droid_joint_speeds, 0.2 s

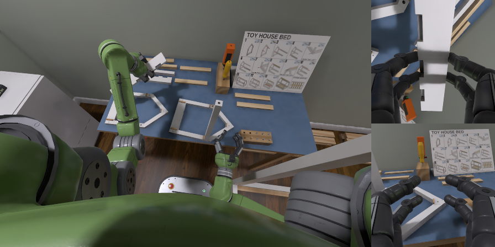R joints -69 -44 -1 120 -68 -90 -137, 358 -156 117, 99 -11 1, -11 -99 -1, 36, tips 18 -26 146, 18 26 146, -18 26 146, -18 -26 147. L joints 12 6 29 102 54 -125 -106, 606 263 217, 62 -5 -79, 64 61 47, 37, tips 18 26 145, 18 -27 145, -18 -27 145, -18 26 145. Torso joints 670. Base. Camera 94 8 736, 43 6 -90, 13 -99 0

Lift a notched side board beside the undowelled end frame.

[0.02, -0.06, 0.12, -0.06, -0.01, 0.02, 0.00, 0.71, 0.000, 0.000, 0.000, 0.000, 0.000, 0.000, 0.000, 0.000, 0.000, 0.000, 0.000, 0.000, -0.10, -0.44, -0.16, 1.16, -0.58, 0.48, 0.65, 0.82, 0.000, 0.000, 0.000, 0.000, 0.000, 0.000, 0.000, 0.000, 0.000, 0.000, 0.000, 0.000, -0.001, 0.000, 0.000, 0.00]
